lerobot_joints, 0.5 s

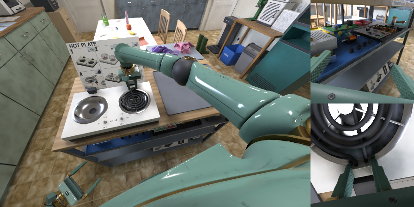R joints 85 6 -78 45 106 -106 82, 623 -89 890, 1 0 -100, 17 99 0, 32. L joints -9 26 0 67 151 -85 68, 322 258 685, 49 -86 -13, -87 -47 -16, 110. Torso joints 307. Base. Head -24 53. Camera 146 -30 1335, 55 -24 -80, -40 -92 0
{"right_j1.pos": 84.8, "right_j2.pos": 5.8, "right_j3.pos": -78.2, "right_j4.pos": 45.1, "right_j5.pos": 106.4, "right_j6.pos": -105.9, "right_j7.pos": 81.5, "right_grip.pos": 29, "left_j1.pos": -9.1, "left_j2.pos": 25.7, "left_j3.pos": 0.0, "left_j4.pos": 67.0, "left_j5.pos": 150.7, "left_j6.pos": -85.1, "left_j7.pos": 67.7, "left_grip.pos": 100, "t1.pos": 307.0, "forward.pos": 0.0, "left.pos": 0.0, "turn_left.pos": 0.0, "pan.pos": -23.6, "tilt.pos": 52.8}

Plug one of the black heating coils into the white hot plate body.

{"right_j1.pos": 85.0, "right_j2.pos": 4.6, "right_j3.pos": -77.9, "right_j4.pos": 42.1, "right_j5.pos": 104.8, "right_j6.pos": -104.3, "right_j7.pos": 79.1, "right_grip.pos": 0, "left_j1.pos": -9.0, "left_j2.pos": 25.7, "left_j3.pos": -0.1, "left_j4.pos": 66.9, "left_j5.pos": 150.6, "left_j6.pos": -85.1, "left_j7.pos": 67.8, "left_grip.pos": 100, "t1.pos": 307.0, "forward.pos": 0.2, "left.pos": 0.2, "turn_left.pos": 0.0, "pan.pos": -23.6, "tilt.pos": 52.8}
